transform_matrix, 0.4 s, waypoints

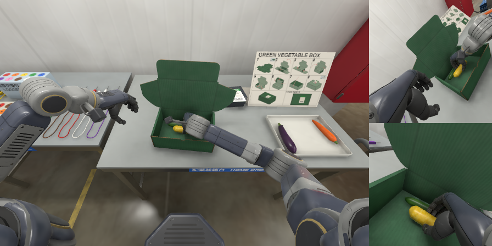R 541 1 34, 12 20 -97, 99 -11 10, 27, tips 15 24 124, 21 66 125, 4 65 124, -13 64 122, -27 63 109. L 462 208 213, 15 -9 -98, -84 52 -17, 45, tips 15 -17 124, 21 -77 125, 4 -76 125, -13 -77 121, -28 -79 110. Base. Head 0 50. Camera 108 1 590, 64 0 -77, 0 -100 0
right matrix: 0.084 0.989 0.120 0.541 0.973 -0.108 0.204 0.001 0.214 0.100 -0.972 0.034; gripper: 0.027; thumb: 0.015 0.024 0.124; index: 0.021 0.066 0.125; middle: 0.004 0.065 0.124; ring: -0.013 0.064 0.122; little: -0.027 0.063 0.109
left matrix: -0.529 -0.835 0.150 0.462 -0.849 0.521 -0.089 0.208 -0.004 -0.174 -0.985 0.213; gripper: 0.045; thumb: 0.015 -0.017 0.124; index: 0.021 -0.077 0.125; middle: 0.004 -0.076 0.125; ring: -0.013 -0.077 0.121; little: -0.028 -0.079 0.110
base: 0.000 0.000 0.000
head: 0.000 0.871

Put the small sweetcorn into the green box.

right matrix: 0.088 0.989 0.122 0.544 0.973 -0.111 0.200 -0.001 0.211 0.101 -0.972 0.029; gripper: 0.012; thumb: 0.015 0.031 0.123; index: 0.021 0.062 0.124; middle: 0.004 0.064 0.124; ring: -0.013 0.062 0.121
left matrix: -0.529 -0.836 0.149 0.463 -0.849 0.521 -0.088 0.208 -0.005 -0.173 -0.985 0.212; gripper: 0.044
head: 0.000 0.869
